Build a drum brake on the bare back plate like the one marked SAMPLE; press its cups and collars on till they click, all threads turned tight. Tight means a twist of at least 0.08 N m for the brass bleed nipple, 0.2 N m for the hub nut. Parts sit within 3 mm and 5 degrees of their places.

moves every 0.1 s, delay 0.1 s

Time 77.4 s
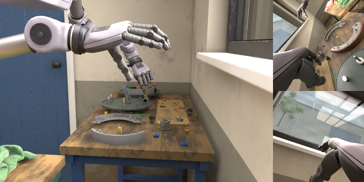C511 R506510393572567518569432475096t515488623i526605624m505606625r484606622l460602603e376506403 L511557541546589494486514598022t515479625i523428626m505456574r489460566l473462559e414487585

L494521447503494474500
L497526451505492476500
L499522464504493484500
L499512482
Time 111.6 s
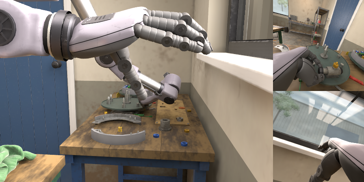C511 R513510341572567518569432475096t515488623i526605624m505606625r484606622l460602603e383506351 L512573557496566575600503503010t515471624i522439625m505455563r488457555l472460551e474510494

L501499507
L502499509
L502498510
L500499500
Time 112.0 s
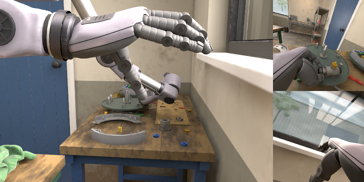C511 R513510341572567518569432475096t515488623i526605624m505606625r484606622l460602603e383506351 L512573559496567575600503503009t515471624i522439625m505455563r488457555l472460551e475509495

hold
hold
hold
hold
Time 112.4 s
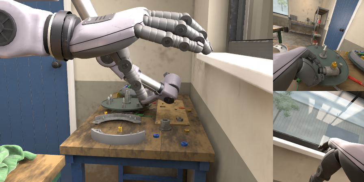C511 R513510341572567518569432475096t515488623i526605624m505606625r484606622l460602603e383506351 L512573559496566575600503503009t515471624i522439625m505455563r488457555l472460551e474510494

hold
L501499500t504478493i498522491
Lt501495499i499505499
Lt500501500i500499500
hold
Lt501500500
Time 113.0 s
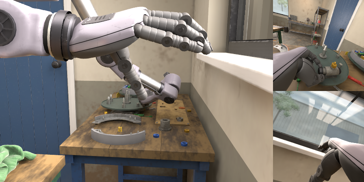C511 R513510341572567518569432475096t515488623i526605624m505606625r484606622l460602603e383506351 L512573559496566575600503503012t514473624i522437626m505455563r488457555l472460551e475510494

Lt501501500i500500499
Lt500503500i500497500
Lt501507500i501493500m500501504r500502504l500501503
Lt500508500i501490500m500501506r500503506l500501504
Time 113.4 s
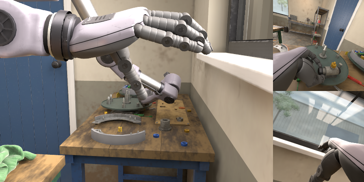C511 R513510341572567518569432475096t515488623i526605624m505606625r484606622l460602603e383506351 L512573559496566575600502503014t515474624i522435626m505455563r488457555l472460551e475510494

Lt500509500i501490500m500500506r500503507l500501504
Lt500509500i501490500m500500506r500501506l500501504
Lt500510500i501490500m500500505r500500504l500501504
Lt500511500i501489500m500501504l500501503
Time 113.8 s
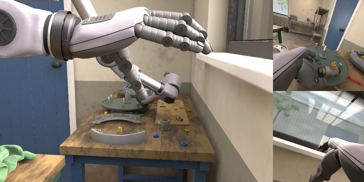C511 R513510341572567518569432475096t515488623i526605624m505606625r484606622l460602603e383506351 L512573559496566575600503503031t515485624i523423626m505456570r489460563l473461556e474510494

Lt500511500i501489500r500500501l500501502
Lt500511500i501490500m500500501
Lt500511500i501490500
Lt500510500i501490500
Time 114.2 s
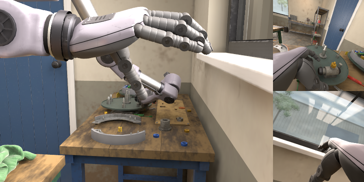C511 R513510341572567518569432475096t515488623i526605624m505606625r484606622l460602603e383506351 L512573559496566575600503503051t515499624i525408626m505457574r489460566l473462559e474510494

hold
hold
hold
hold
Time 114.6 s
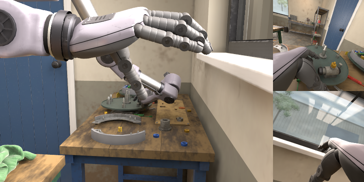C511 R513510341572567518569432475096t515488623i526605624m505606625r484606622l460602603e383506351 L512573559496566575600503503066t515509624i526398626m505456574r489460566l473462559e474510494

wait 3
L500496498501499500500
L499485492503498497500
L498476487507495493500
L497478489513491486500
L499484494518488480500
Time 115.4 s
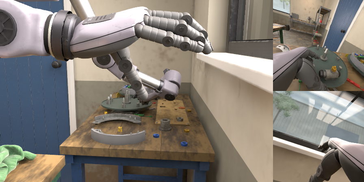C511 R513510341572567518569432475096t515488623i526605624m505606625r484606622l460602603e383506351 L512567556497563578600498506066t515509624i526398626m505456574r489460566l473462559e470511495

L500489497520486477500
L500492499519486477500
L501494500519486477500
L501495501519486477500
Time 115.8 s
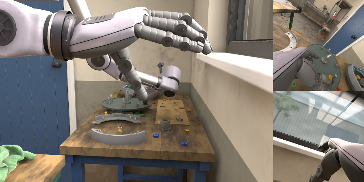C511 R513510341572567518569432475096t515488623i526605624m505606625r484606622l460602603e383506351 L511561555496538592589460520066t515509624i526398626m505456574r489460566l473462559e465513495

L501496501518486476500
L501497501517486476500
L501497502517486476500
L502497502517486476500
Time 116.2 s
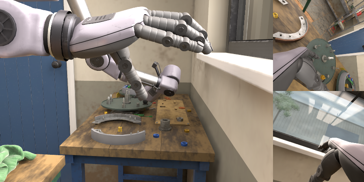C511 R513510341572567518569432475096t515488623i526605624m505606625r484606622l460602603e383506351 L511558555486517598565427522066t515509624i526398626m505456574r489460566l473462559e465513495

L502498503516485474500
L502498503515485473500
L502497504515486473500
L502497503514486474500
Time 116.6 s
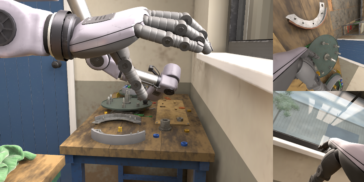C511 R513510341572567518569432475096t515488623i526605624m505606625r484606622l460602603e383506351 L512557556469503595530406513066t515509624i526398626m505456574r489460566l473462559e464513497

L502498503514486474500
L502498504513486473500
L502497505512486472500
L502497505511485472500
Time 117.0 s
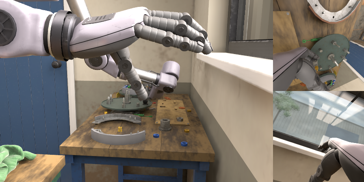C511 R513510341572567518569432475096t515488623i526605624m505606625r484606622l460602603e383506351 L512556557450501587491400496066t515509624i526399626m505456574r489460566l473462559e462512499

L503497504510485472500
L502497504509485472500
L500497505508486472500
L501497505508486471500
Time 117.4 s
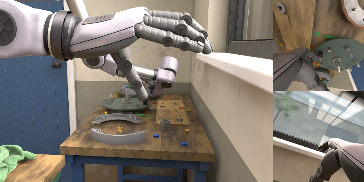C511 R513510341572567518569432475096t515488623i526605624m505606625r484606622l460602603e383506351 L512555559435512575456413477066t515509624i525399626m505456574r489460566l473462559e458511504

L501497505507485471500
L501497505506485471500
L500497506505485471500
L499497506503484470500
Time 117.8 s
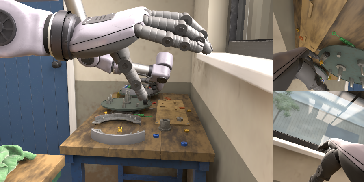C511 R513510341572567518569432475096t515488623i526605624m505606625r484606622l460602603e383506351 L512554560430534563432440457066t515509624i525399626m505456574r489460566l473462559e451510510

L499497506502485471500
L499497505501485471500
L498498505500484471500
L498498506499484471500
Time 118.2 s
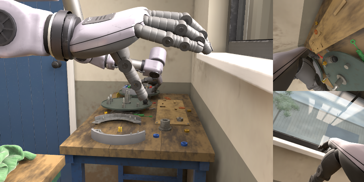C511 R513510341572567518569432475096t515488623i526605624m505606625r484606622l460602603e383506351 L512554562438561549425472440066t515509624i525399626m505456574r489460566l473462559e443505518

L498498507498483470500
L497499506496483471500
L497500506495483471500
L497500506494483471500
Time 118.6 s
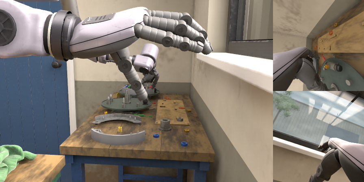C511 R513510341572567518569432475096t515488623i526605624m505606625r484606622l460602603e383506351 L512555564459584534435499424066t515509624i525399626m505456574r489460566l473462559e434496528

L497501506493483472500
L497502506491482473500
L497503507490482474500
L497503507489481474500
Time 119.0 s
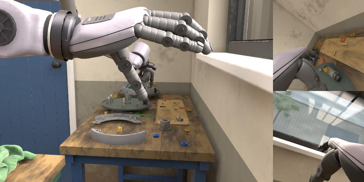C511 R513510341572567518569432475096t515488623i526605624m505606625r484606622l460602603e383506351 L512556566488598518458511410066t515509624i525399626m505456574r489460566l473462559e428484539

L496505506488481475500
L497505505489483478500
L498504504493489487500
hold
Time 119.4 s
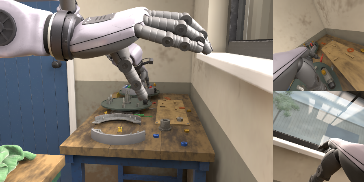C511 R513510341572567518569432475096t515488623i526605624m505606625r484606622l460602603e383506351 L512558568518598503485506401066t515509624i525399626m505456574r489460566l473462559e425474544

hold
hold
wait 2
L500500499500500499500
hold
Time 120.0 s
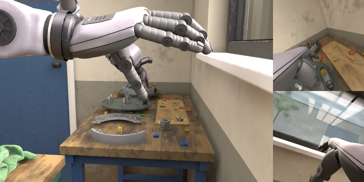C511 R513510341572567518569432475096t515488623i526605624m505606625r484606622l460602603e383506351 L512558568519598503486506401066t515509624i525399626m505456574r489460566l473462559e425474544

L500500499
hold
hold
L499508502494493492500
L498514504490487485500
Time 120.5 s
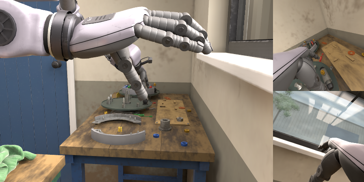C511 R513510341572567518569432475096t515488623i526605624m505606625r484606622l460602603e383506351 L512558567521598502487505401066t515509624i525399626m505456574r489460566l473462559e425475544

L497512504492489488500
hold
L500500501499499499500
L500500500
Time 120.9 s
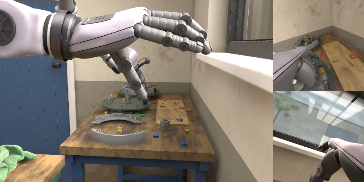C511 R513510341572567518569432475096t515488623i526605624m505606625r484606622l460602603e383506351 L512562568534594497499497400066t515509624i525399626m505456574r489460566l473462559e424476543

hold
L500502500
L500513500
L499524500500500501500
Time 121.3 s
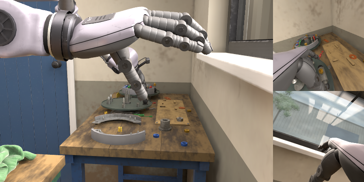C511 R513510341572567518569432475096t515488623i526605624m505606625r484606622l460602603e383506351 L512562569534594496500496400066t515509624i525399626m505456574r489460566l473462559e423479541

L499527498
L499522499
L500512500
hold
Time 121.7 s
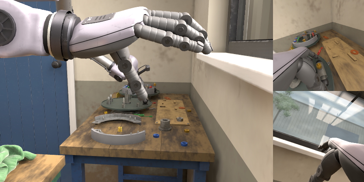C511 R513510341572567518569432475096t515488623i526605624m505606625r484606622l460602603e383506351 L512572568534594496500496400066t515509624i525399626m505456574r489460566l473462559e423489533

hold
hold
Lt500496500i500502500
Lt500494500i500503500
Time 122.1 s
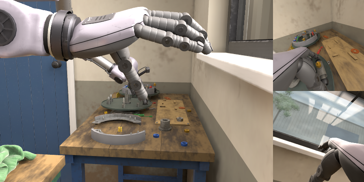C511 R513510341572567518569432475096t515488623i526605624m505606625r484606622l460602603e383506351 L512573568534594496500496400065t515508624i525400626m505456574r489460566l473462559e423490533

Lt500495500i500503500
Lt500495500i500504500
Lt500494500i500504500
Lt500497500i500503499
Lt500495501i500503501
Lt501484501i499515502m500500498r500500498l500500498
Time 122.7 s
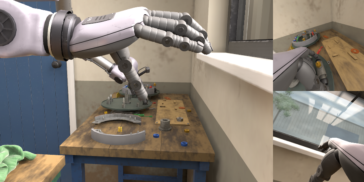C511 R513510341572567518569432475096t515488623i526605624m505606625r484606622l460602603e383506351 L512573568534594496500496400055t515501624i525405625m505456574r489460566l473462559e423490533

Lt502469499i498529500m500500497r500500497
Lt502460496i497538497m500500497r500500497l500500497
Li497537496m500500497r500500497
Lt503467494i497539494m500500497r500500497l500500498
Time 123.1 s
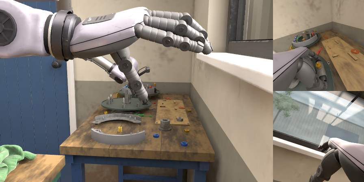C511 R513510341572567518569432475096t515488623i526605624m505606625r484606622l460602603e383506351 L512572569534594496500496400043t513491625i524409627m505456571r489460562l473462556e423490533

Li497539493m500500497r500500497l500500498
Lt505467494m500500497r500499497l500500498
Li497538494m500500497r500499497l500499498
Lm500500497l500499498
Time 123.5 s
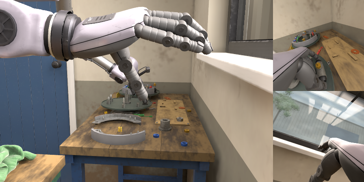C511 R513510341572567518569432475096t515488623i526605624m505606625r484606622l460602603e383506351 L512572569534594497500496400043t513491625i524410626m505456567r488459558l473462554e423490533

Lm500500497r500499498l500499498
Li497538494
Lm500499498r500499499l500499499
Lt505467494r500499499l500499499
Ll500499499
Lr500499500
hold
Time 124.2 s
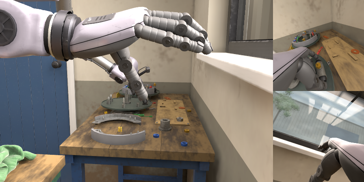C511 R513510341572567518569432475096t515488623i526605624m505606625r484606622l460602603e383506351 L512572569534594497500496400044t514491625i524410626m505455563r488457556l472460551e423490533

Lt506467494
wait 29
L500500500
hold
L500500501t505466494
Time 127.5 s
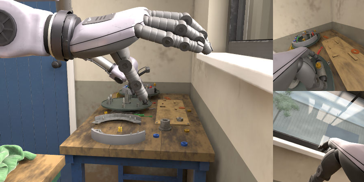C511 R513510341572567518569432475096t515488623i526605624m505606625r484606622l460602603e383506351 L512572569534594496500496400044t514492625i524410626m505455563r488457556l472460551e423490533

L500500502
L500500502
L500500502
hold
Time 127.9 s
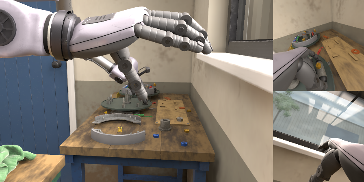C511 R513510341572567518569432475096t515488623i526605624m505606625r484606622l460602603e383506351 L512573569534594496500496400044t514492625i524411626m505455563r488457556l472460551e423489533

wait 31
Lt502482499i498519499
Lt500499500i500501500
Lt500501500i500499500
hold
Lt500499500i500499500
Lt500499500i500499500
Lt500504500i500495500m500500501
Lt501510500i501493500m500501505r500502504l500501504
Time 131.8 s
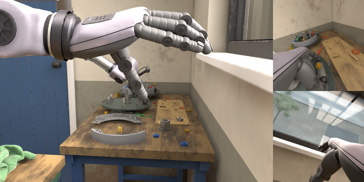C511 R513510341572567518569432475096t515488623i526605624m505606625r484606622l460602603e383506351 L512573570534594496500496400051t514497625i525407626m505455563r488457556l472460551e423489533

Lm500502507r500501505
Lt501505500m500501507r500501505l500501505
Li500501500m500500506r500501505l500501504
Lt500499500r500501505l500501504
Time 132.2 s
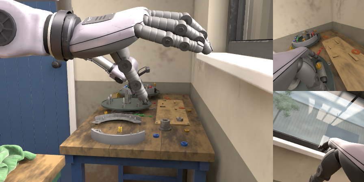C511 R513510341572567518569432475096t515488623i526605624m505606625r484606622l460602603e383506351 L512573570534594496500496400062t515506625i525402626m505457571r488458561l473461556e423489533

Lr500501504
Lm500500501
L500491500
L500475501m500500501
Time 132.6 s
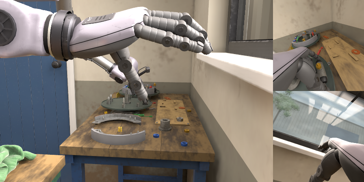C511 R513510341572567518569432475096t515488623i526605624m505606625r484606622l460602603e383506351 L512572569534594496500496400060t515505625i525403626m505457574r489460566l473462559e423488534

L500471501
L500483501
hold
hold
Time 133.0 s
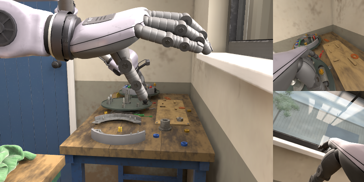C511 R513510341572567518569432475096t515488623i526605624m505606625r484606622l460602603e383506351 L512564570534594497500496400060t515505625i525403626m505457574r489460566l473462559e423479541

hold
Li500499500m500500501
Lt500502499i500497499m500499511
Lt500505499i501495499m500487533
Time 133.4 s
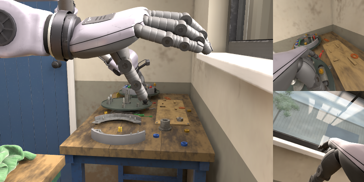C511 R513510341572567518569432475096t515488623i526605624m505606625r484606622l460602603e383506351 L512564570534594496500496400061t515505625i525402626m505457578r489460566l473462559e423479541

Lt500506498i501493498m500456546
Lt500505499m500443536
Lm500460514
Li500499500m500477501
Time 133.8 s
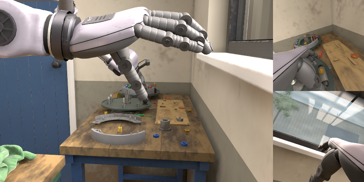C511 R513510341572567518569432475096t515488623i526605624m505606625r484606622l460602603e383506351 L512564570534594496500496400096t515512623i526395624m505404626r489460566l473462559e423479541

Lm500490499
hold
L503492491500500502500t500497501i499508501m500507500
L507479477501501506500t500494501i499511501m500511500
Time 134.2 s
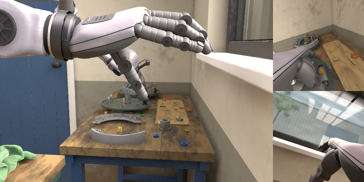C511 R513510341572567518569432475096t515488623i526605624m505606625r484606622l460602603e383506351 L512563569533594496500496400096t515511623i526397625m505396625r489460566l473462559e424478541

L513473461501501508500t500491501i499512500m500512500
L515481450501500509500t500490500i499510500m500510500
L516491442501500508500t500490500i499510500m500510500
L517497439500500507500t500490500i499506500m500510500
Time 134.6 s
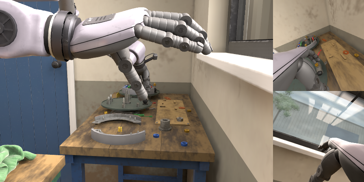C511 R513510341572567518569432475096t515488623i526605624m505606625r484606622l460602603e383506352 L517555550522598498499498400072t515499624i524413625m505412625r489460566l473462559e426490533

L518501439500500507500t500489500i500505500m500505500
L518505440501500507500t500495500i500504500m500504500
L517509439501501507500t500496500
L517513440501501508500t500495500i500503500m500503500
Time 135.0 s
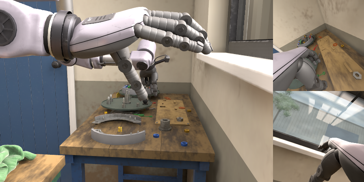C511 R513510341572567518569432475096t515488623i526605624m505606625r484606622l460602603e383506352 L524557525512599499499499400057t515490624i524418625m505418625r489460566l473462559e435514501

L516520447501500508500t501483498i499508499m500509498r500500498l500500498
L514529455501500509500t500499500i500499500m500499500r500501500l500500501
L509527469500500507500i500497500m500497500r500500501
L504514485500500503500r500500501l500500501
